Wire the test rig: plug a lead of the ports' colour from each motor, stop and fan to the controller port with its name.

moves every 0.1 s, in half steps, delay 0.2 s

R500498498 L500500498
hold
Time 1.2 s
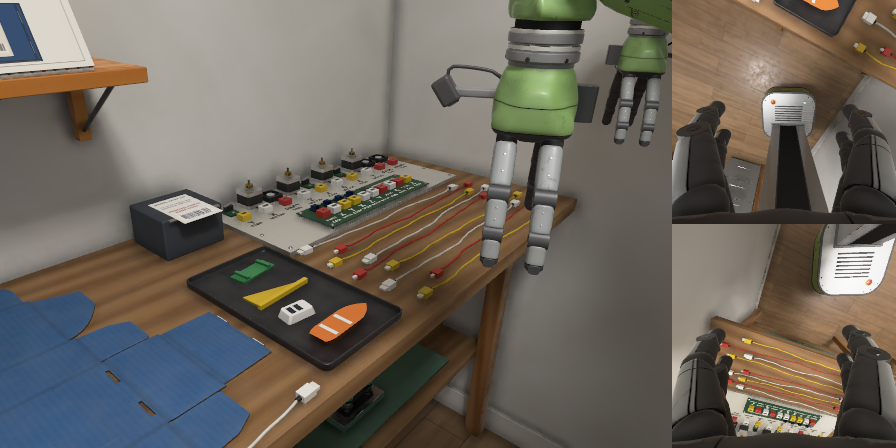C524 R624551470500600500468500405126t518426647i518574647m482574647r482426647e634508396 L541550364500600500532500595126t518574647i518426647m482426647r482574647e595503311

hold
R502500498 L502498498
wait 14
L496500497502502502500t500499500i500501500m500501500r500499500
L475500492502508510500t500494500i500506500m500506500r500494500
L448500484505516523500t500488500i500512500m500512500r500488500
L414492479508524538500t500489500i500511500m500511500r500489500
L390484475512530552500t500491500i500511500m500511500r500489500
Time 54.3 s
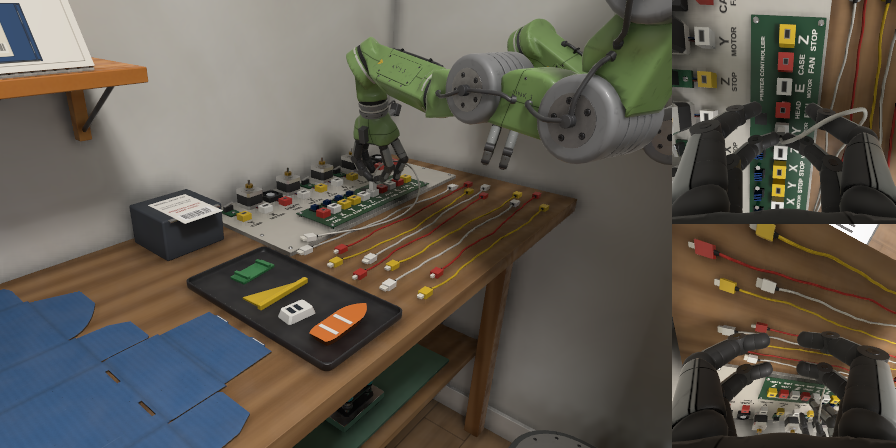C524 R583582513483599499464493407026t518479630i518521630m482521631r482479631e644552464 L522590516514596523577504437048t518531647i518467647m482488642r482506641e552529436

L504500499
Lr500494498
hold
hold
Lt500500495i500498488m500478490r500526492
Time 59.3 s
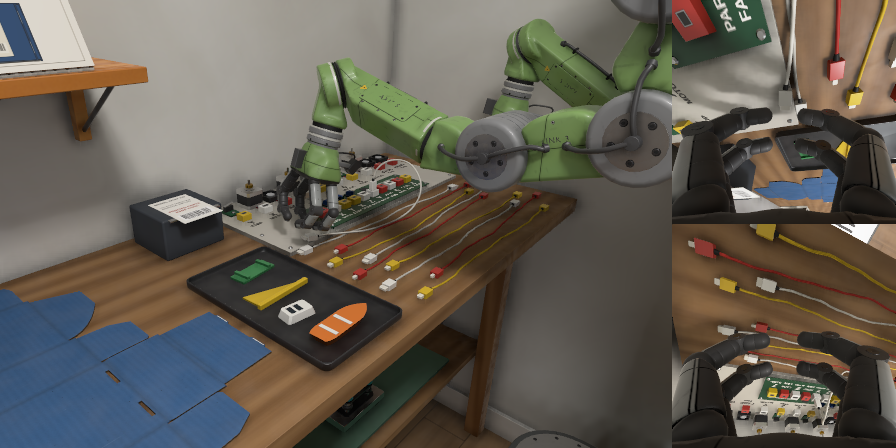C524 R583583513483599499464493407026t518479630i518521630m482521631r482479631e644551464 L483594457474595482556500417024t518521631i518480631m482480631r482520630e553546414

L501522496
L500522498
L502518500
L502516498
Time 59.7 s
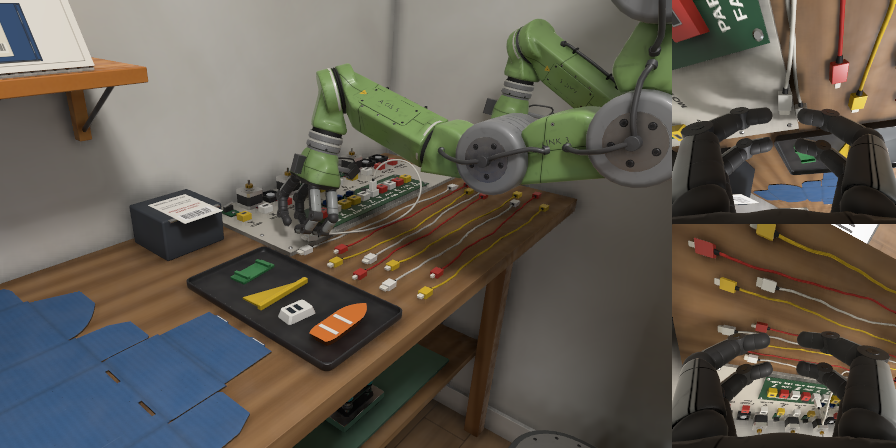C524 R583582513483599499464493407026t518479630i518521630m482521631r482479631e644551464 L482598456474595482556500417024t518521631i518480631m482480631r482520630e554548414

L502512498502500500500
L500508498
hold
hold
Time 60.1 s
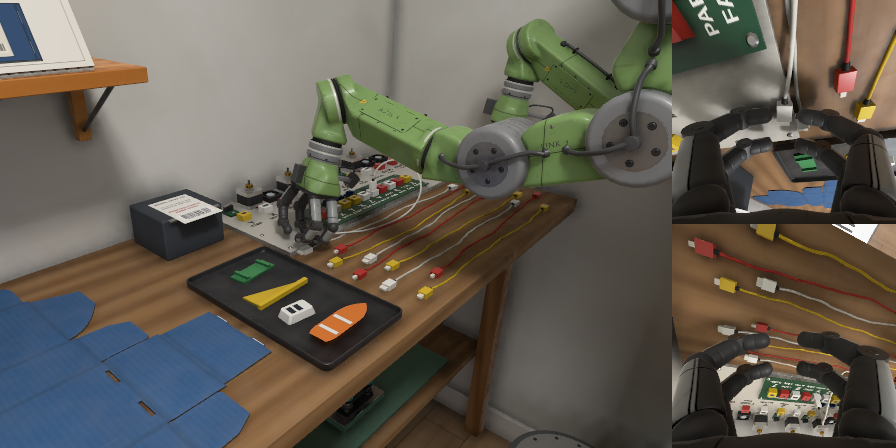C524 R583583513483599499464493407026t518479630i518521630m482521631r482479631e644551464 L482601456474595483556500417024t518521631i518480631m482480631r482520630e554549414

Li500499500
hold
Lt500496500i500502500m500503500r500498500
Lt500494500i500504501m500505500r500495501
Lm500505500
Lt500497500i500505501m500505500r500495500
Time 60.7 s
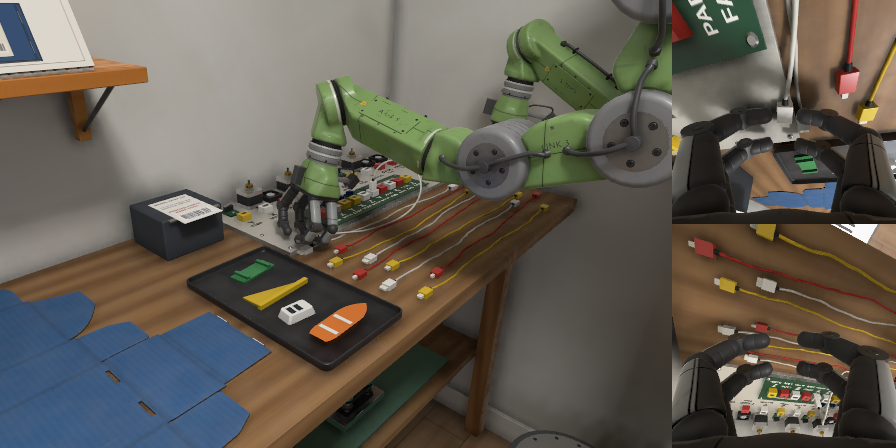C524 R583583513483599499464493407026t518479630i518521630m482521631r482479631e644551464 L482601456474595483556501417019t518517631i518482630m482482631r482518631e554549414

Lt500497500i500505500m500505500r500494500
Li500505500m500505500r500494500
Lt500502500i500499500m500505500r500495500
Li500499500m500505500r500494500
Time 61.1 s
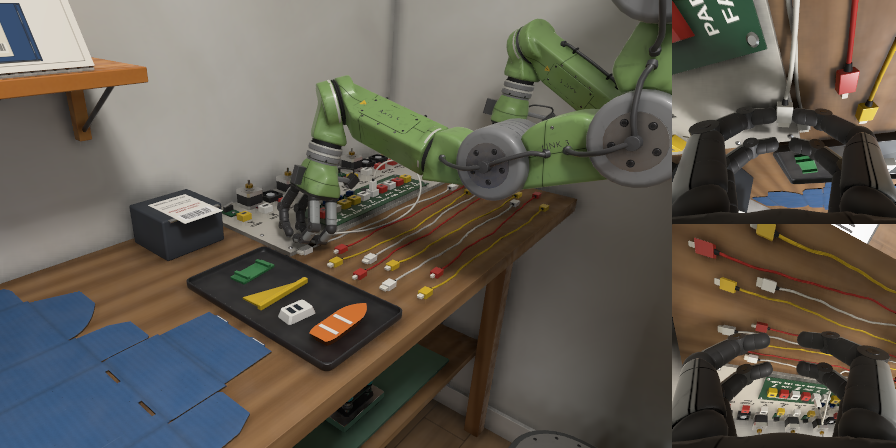C524 R583582513483599499464493407026t518479630i518521630m482521631r482479631e644551464 L482601456474595483556501417012t518514631i518486631m482488631r482512631e554549414

Lm500505500r500494500
Lt500498499i500501500m500501499r500499499
Lt500495498i500505498m500504497r500497497
Lt500494498i500507498m500505497r500495497
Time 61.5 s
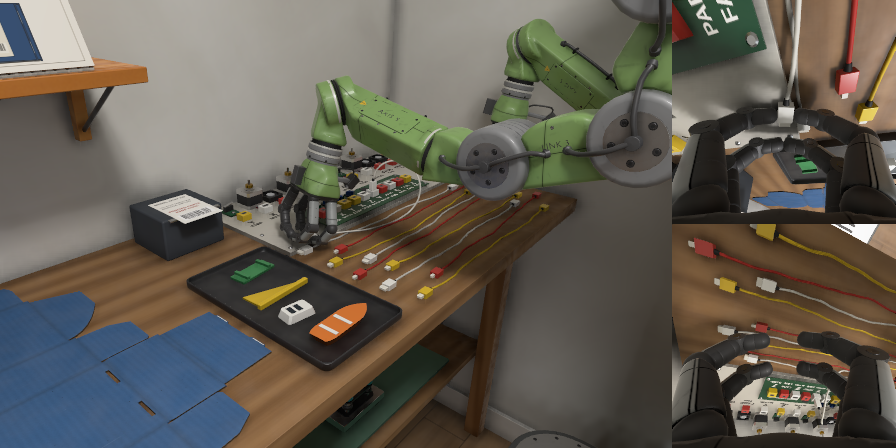C524 R583583513483599499464493407026t518479630i518521630m482521631r482479631e644551464 L482601456474595483556500417014t518516631i518486630m482493631r482507631e554549414

Lr500495497
hold
hold
Rt500502506i500492503m500492503r500508503
hold
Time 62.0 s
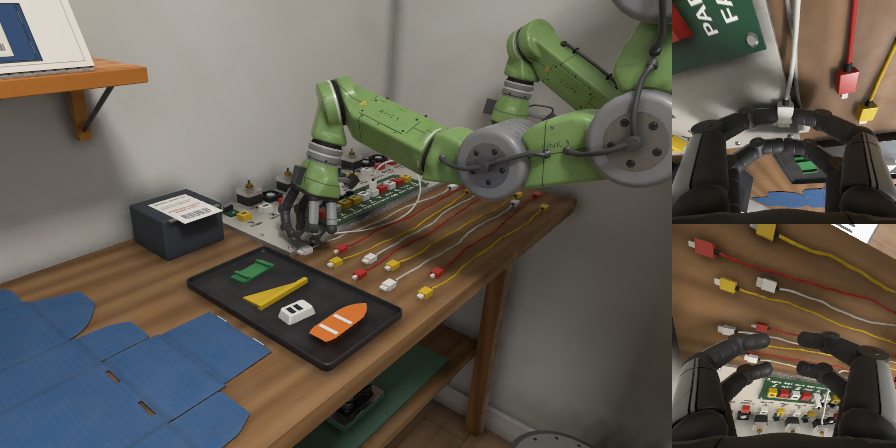C524 R583582513483599499464493407026t518479630i518521630m482521631r482479631e644551464 L482601456474595483556500417011t518514631i518487630m482494630r482506630e554549414

Rt500501505i500492503m500492503r500508503
Rt500499503i500494503m500493503r500509502
Rt500499503i500498504m500496504r500507503
Rt500499502i500501504m500499504r500504503
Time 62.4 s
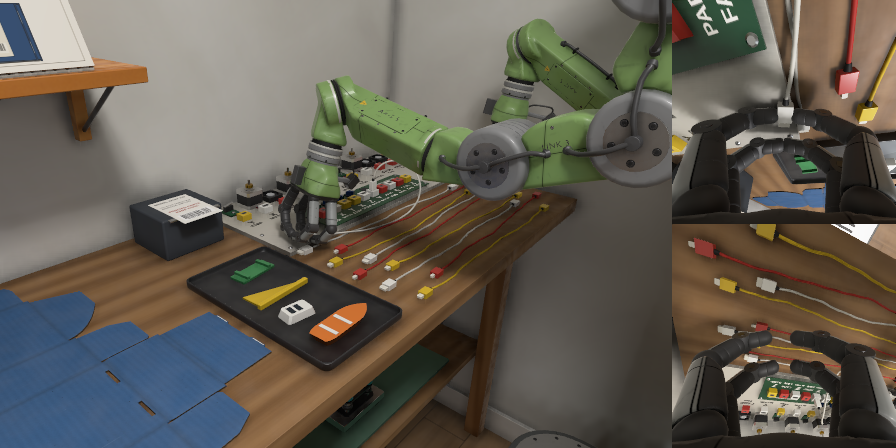C524 R583583513483599499464493407016t518480637i518513635m482512635r482488635e644551464 L482601456474595483556500417011t518514631i518487630m482494630r482506630e554549414

Rt500499502i500503505m500503505r500499504
Rt500499502i500504505m500505505r500497505
Ri500504505m500505505r500496505
Rt500499501i500505504m500505504r500495504
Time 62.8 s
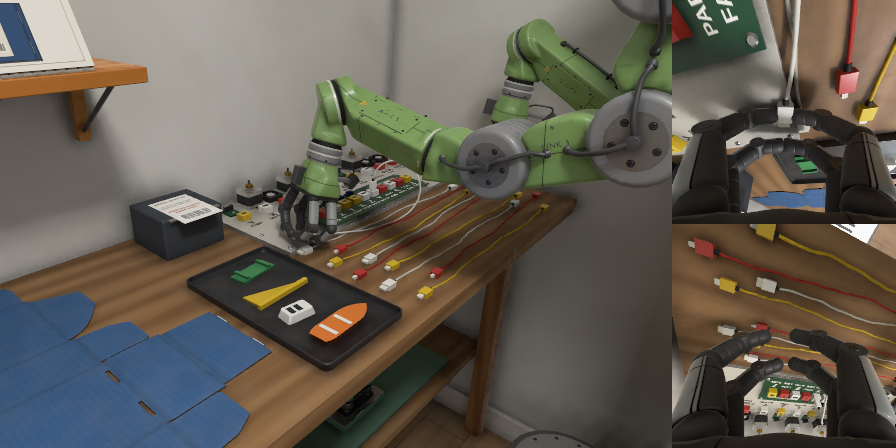C524 R583582513483599499464493407020t518479640i518515641m482514641r482490640e644551464 L482601456474595483556500417011t518514631i518487630m482494630r482506630e554549414

Rt500495503i500506504m500505504r500495504
Rt500490506r500495504
R500498498t500492505 L502498500
R488490498498500502500 L502488500
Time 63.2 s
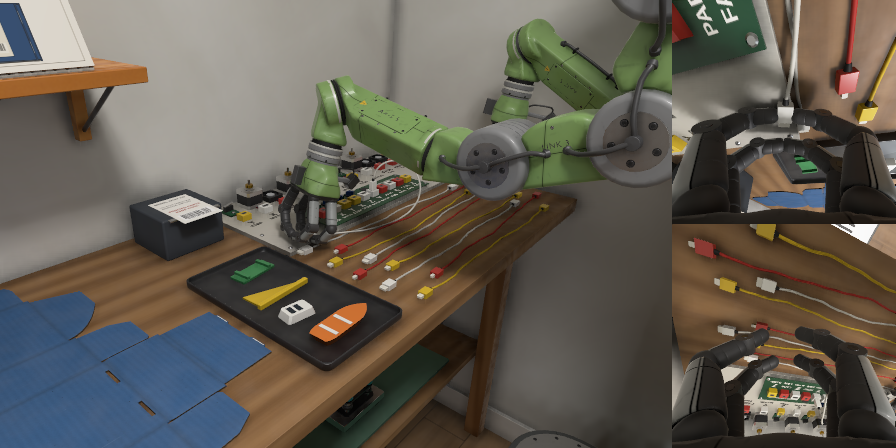C524 R583582513483599499464493407032t518473644i518522646m482520646r482484645e644551464 L482601456474595483556500417011t518514631i518487630m482494630r482506630e554549414

R474482496493500505500 L502474500
R458472494488500510500 L506446503509500497500
R447464492486500512500 L511422508517500493500
R440458493486500514500 L518406515526498488500i500507496
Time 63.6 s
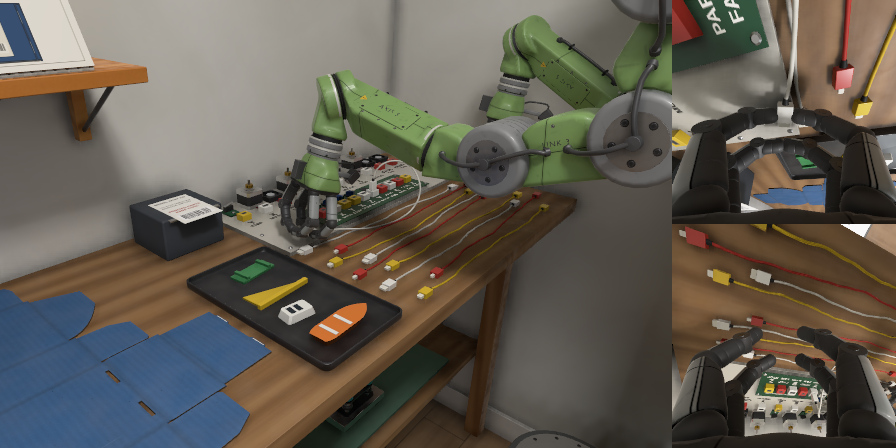C524 R577579512480598494464487407037t518469647i518522646m482521647r482482647e641549467 L483596457475596485556502417011t518514631i518487631m482494630r482506630e554547413

R440458493486500514500 L529408523533498483500t500495498i500508496m500506497r500494497
R441458491486500514500 L545426539543498480500t500494497i500509495m500507496r500493496
R441460491486498514500 L559450553550496479500i500510494m500508495r500492495
R438460493483498516500 L567474563552496478500t500493496i500511494m500509495r500491495
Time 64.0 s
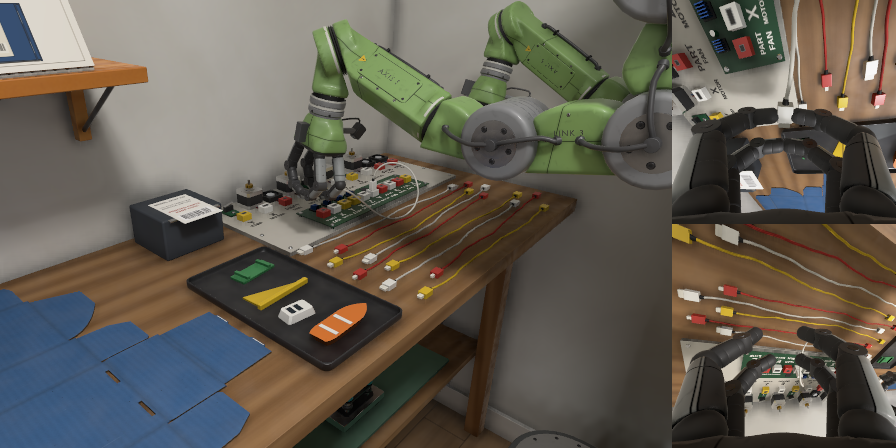C524 R564571511471594484466474409037t518469647i518522646m482521647r482482647e634543473 L489578463485599508558515420010t518513631i518487630m482494630r482506630e555540410

R440460493483500516500 L573490568552498476500i500512493m500510494r500490494
R442464493486500514500 L575504568550498477500
R445470492488500512500e481492515 L574510570550498477500t500493496e536542473
R455486489490500511500 L574518570550498477500
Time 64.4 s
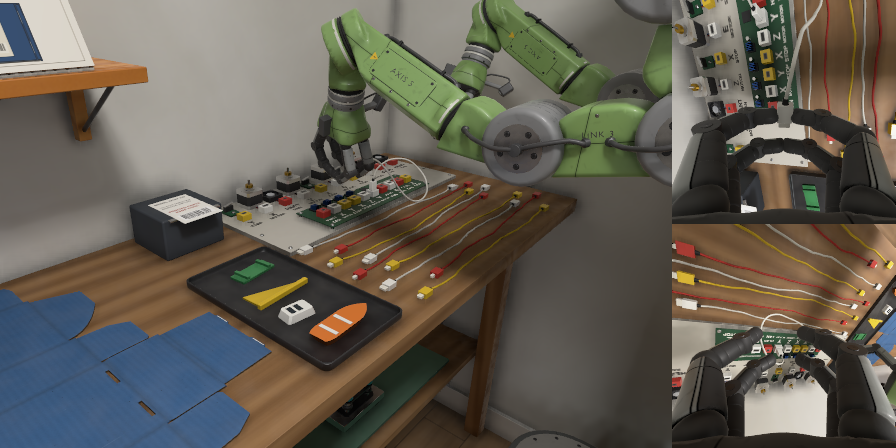C524 R551563509463589473470461413037t518469647i518522646m482521647r482482647e627539479 L504575477499591542563533430010t518513631i518487630m482494630r482506630e561542404

R466504485493500507500 L574522570550498479500
R478516486 L576526570547498481500
R490522488 L573528568545498481500
R496520489 L560524556539498484500
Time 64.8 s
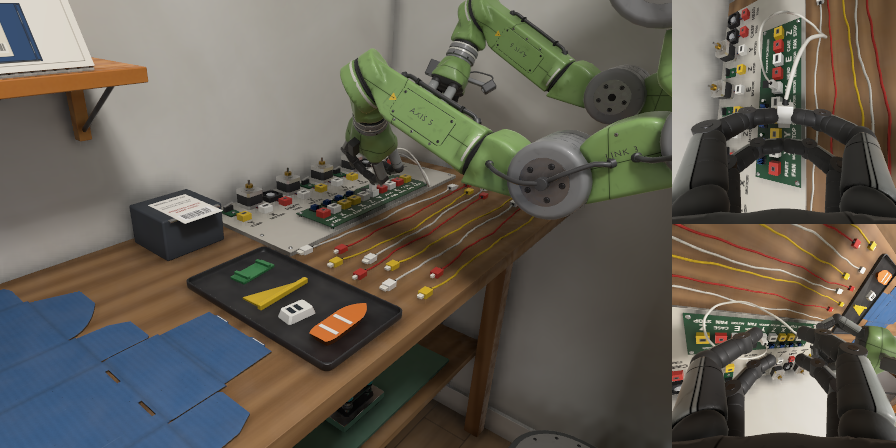C524 R543563506458585469472455415037t518469647i518522646m482521647r482482647e624539481 L520579493511571570570545444010t518513631i518487630m482494630r482506630e569552399

R497516491 L544518541528498488500
R499508496 L525510522517498495500
Lt500494497i500510495m500508495r500492495
Lt500496498i500507496m500505497r500495497
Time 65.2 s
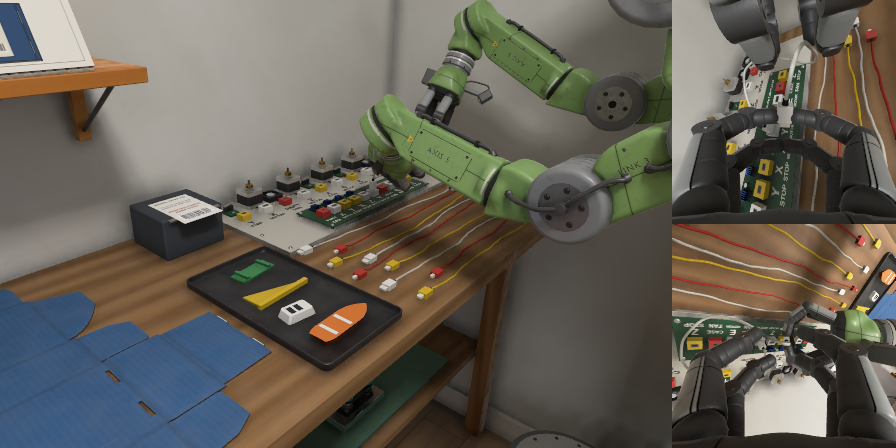C524 R542566505458585469472455415037t518469647i518522646m482521647r482482647e624541480 L529583503515554583575549455010t518513630i518487630m482494630r482506630e573557396

Lt500497499i500506497m500504498r500496498
hold
hold
R500500498 Le498486502
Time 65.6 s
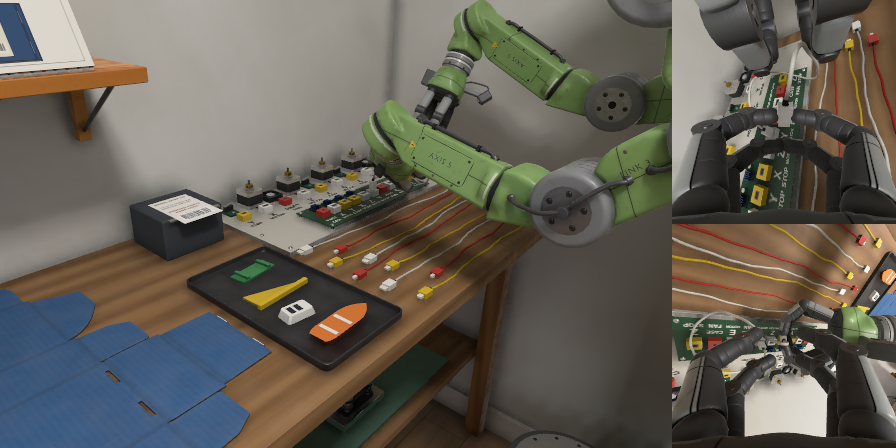C524 R542566505458585469472455415037t518469647i518522646m482521647r482482647e624541480 L529583503515553583575549455011t518514631i518487630m482494630r482506630e574557395

R500508498495498503500
R499516496493496505500
R495528493489496506500
R493532493489494508500
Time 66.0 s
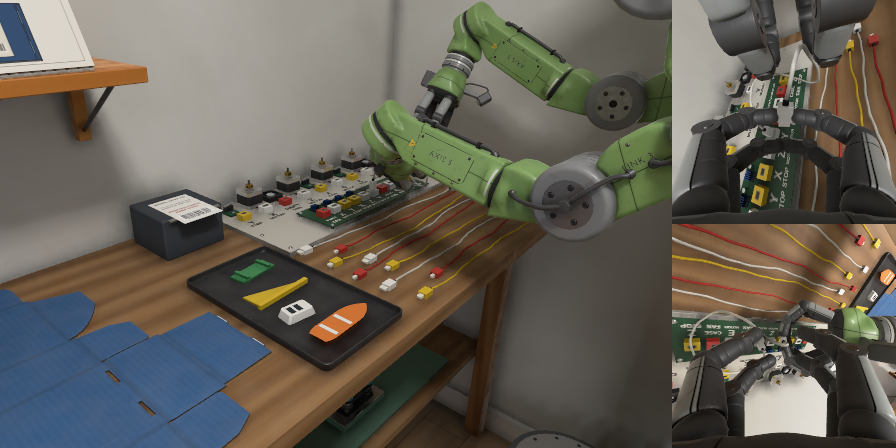C524 R542568505457584466474452416037t518469647i518522646m482521647r482482647e625542480 L529583503515553583575549455011t518514631i518487630m482494630r482506630e574555395

R493530491491496507500
R494524489
R496518489
R497512491
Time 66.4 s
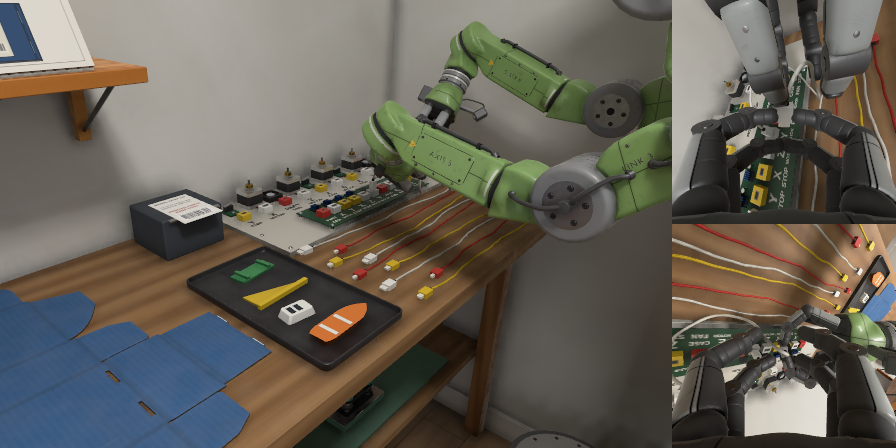C524 R540574503455580460478446418037t518469647i518522646m482521647r482482647e625545480 L529583503515554583575549455011t518514631i518487630m482494630r482506630e574555395

R499504494
hold
hold
hold
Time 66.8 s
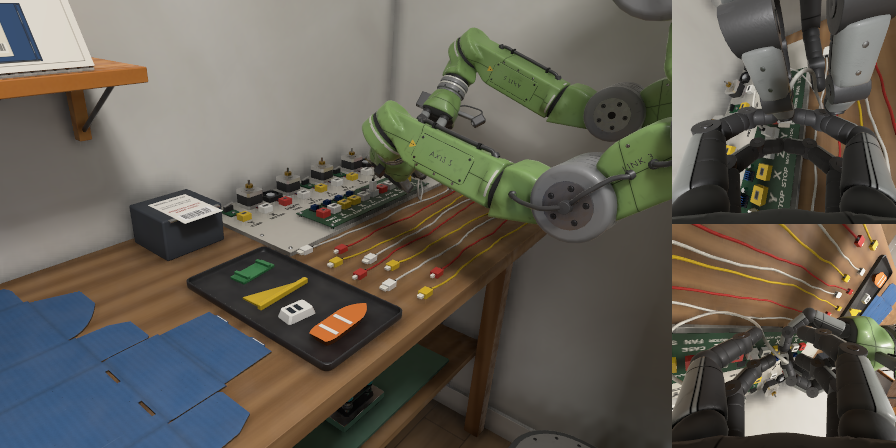C524 R539576502455580460478446418037t518469647i518522646m482521647r482482647e625546479 L529583503515553583575549455011t518514631i518487630m482494630r482506630e574555395

Rm500484496r500517494
Rm500481493r500519492
Rm500482493r500519491
Rm500482491r500518490
Rm500482490r500518490
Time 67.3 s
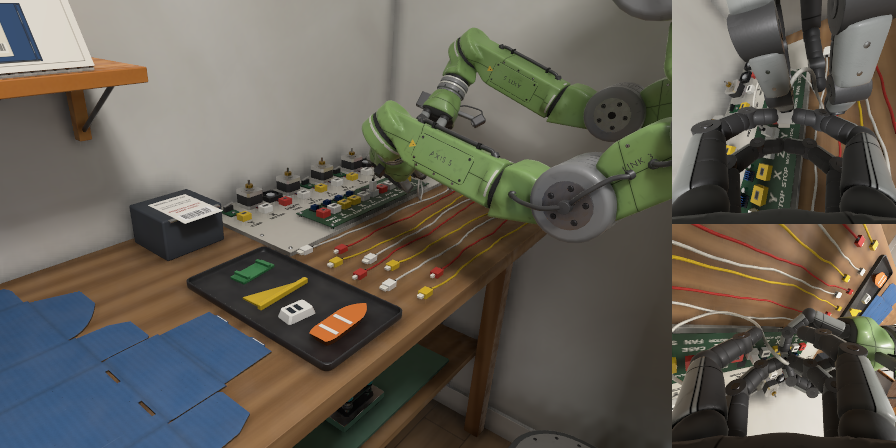C524 R539576502455580460478447418037t518469647i518522646m482510644r482493643e625546479 L529583502515553583575549455011t518514631i518487630m482494630r482506630e574555395

hold
Rm500483491
hold
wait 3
Li500505498m500503498r500497498
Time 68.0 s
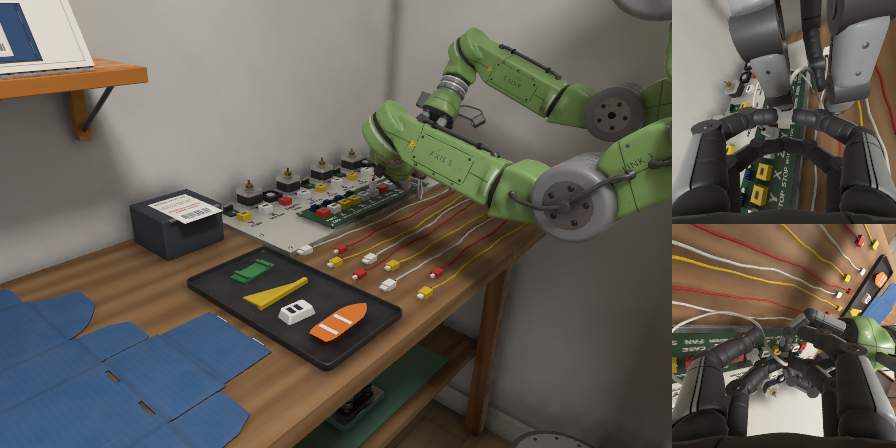C524 R539576502455580460478447418037t518469647i518522646m482509644r482493643e625546479 L529583502515553583575549455011t518513631i518487630m482494630r482506630e574555395

Lt500499499i500502499m500501499r500499499
Lt500501500i500499500m500499500r500501500
hold
Lt500502500i500499500m500498500r500502500
Lt500503500i500498500m500498500r500502500
Lt500505500i500495500m500495500r500505500
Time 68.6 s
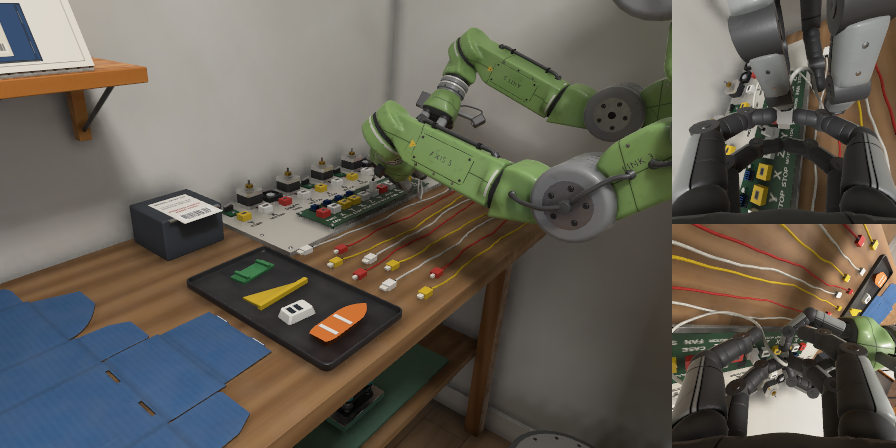C524 R539576502455580460478447418037t518469647i518522646m482509644r482493643e625546479 L529583502515553583575549455013t518515631i518486631m482493630r482507630e574555395

Lt500507500i500491500m500488500r500513500
Lt500504500i500494500
Lt500501500i500498500m500492501
hold
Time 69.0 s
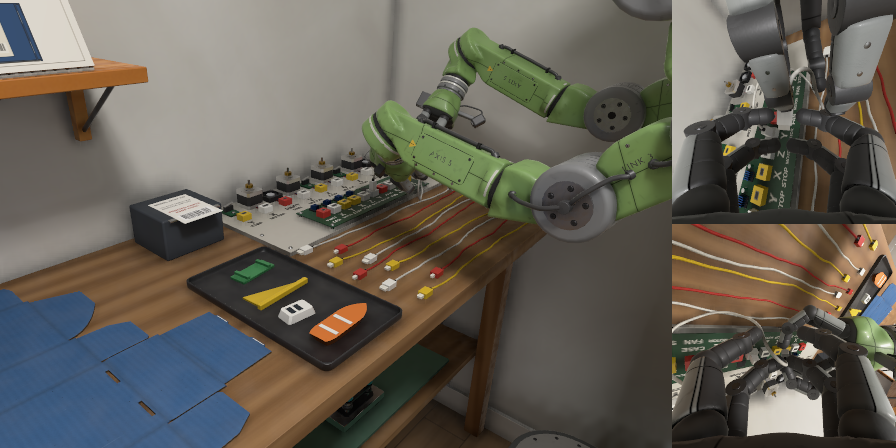C524 R539576502455580460478446418037t518469647i518522646m482510644r482493643e625546479 L529583503515553583575549455026t518521631i518479631m482485630r482516630e574555395

hold
Lm500499500
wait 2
L500492488
L498482473
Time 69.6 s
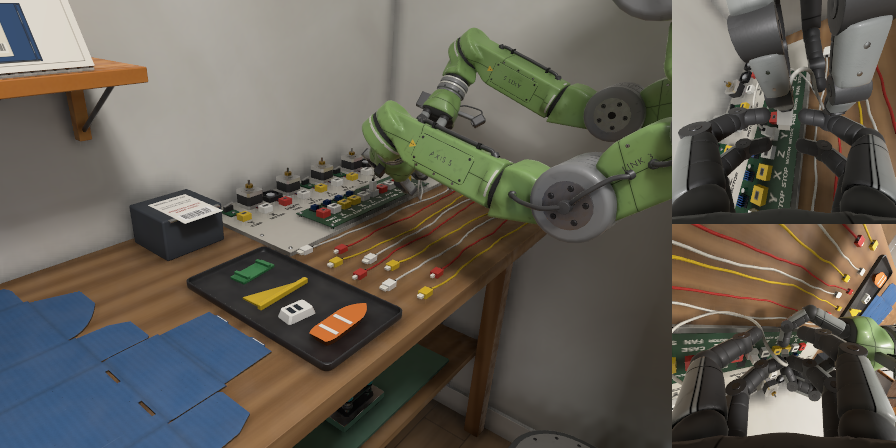C524 R539576502455580460478446418037t518469647i518522646m482509644r482493643e625546479 L529583503515553583575549455027t518521631i518479631m482479631r482521630e574555395

L502476450496508501500
L511480429491518505500
R495494505499508496500 L524492421484530510500
R484486514495518491500 L540510421478540513500
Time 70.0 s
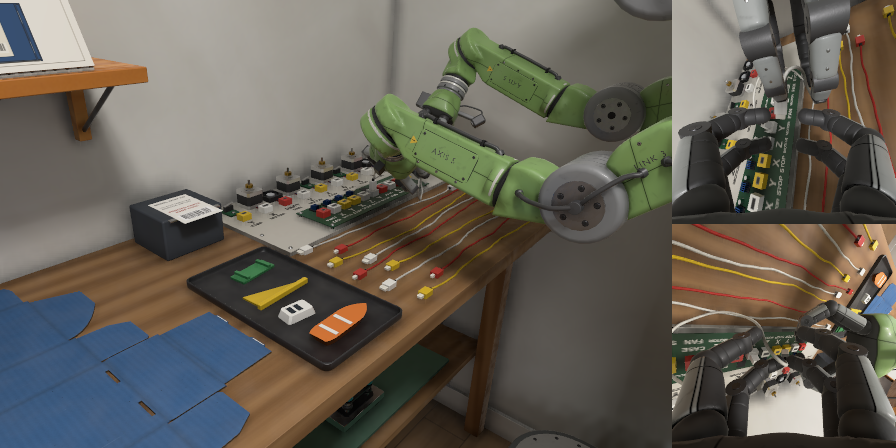C524 R539576502455580460478446418037t518469647i518522646m482509644r482493643e625546479 L530579493519556581571549450027t518521631i518479631m482479631r482521630e576554392

R472474524492532487500 L548520424474548514500
R463466533488544484500 L550524425472550514500
R460464536487550482500 L539522427473550516500
R462468537487552480500 L531518428475552520500
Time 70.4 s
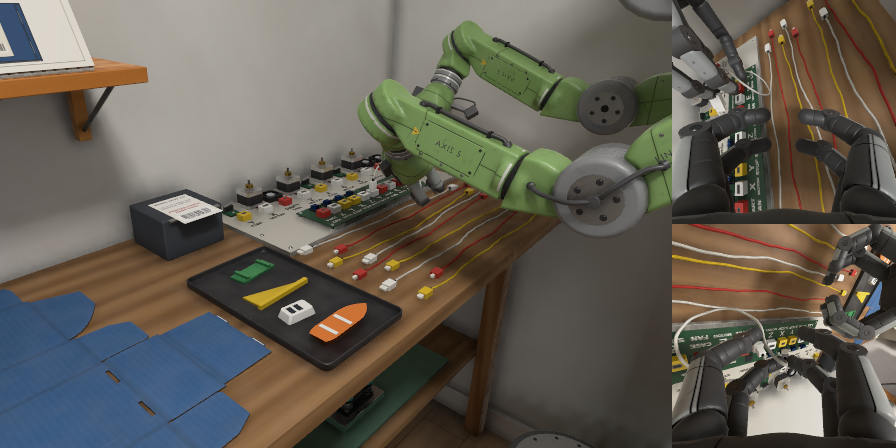C524 R534572507454581465457445429037t518469647i518522646m482509644r482493643e620542483 L539583476534571562547544423027t518521631i518479631m482479631r482521630e577550391

R468474540489552478500 L519514428478552523500
R474480540489552480500 L507512430482550524500
R480488541487552480500 L496508435484550526500
R485496542487550480500 L487506437486550528500
